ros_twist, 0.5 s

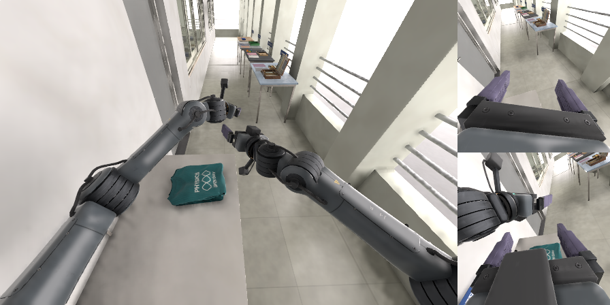R 700 141 1413, 77 61 -19, 56 -78 -28, 94. L 860 231 1415, 92 9 -37, -1 -97 -26, 94. Base. Head 18 42. Camera 240 26 1733, 71 23 -67, 31 -95 0

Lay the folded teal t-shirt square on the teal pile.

right_twist: {linear: {x: 0.001, y: 0.000, z: 0.023}, angular: {x: 0.00, y: 0.00, z: 0.00}}
right_gripper: {position: 0.094}
left_twist: {linear: {x: 0.000, y: 0.001, z: 0.025}, angular: {x: 0.00, y: 0.00, z: 0.00}}
left_gripper: {position: 0.094}
cmd_vel: {linear: {x: 0.000, y: 0.000}, angular: {z: 0.000}}
head: {pan: 0.00, tilt: 0.00}
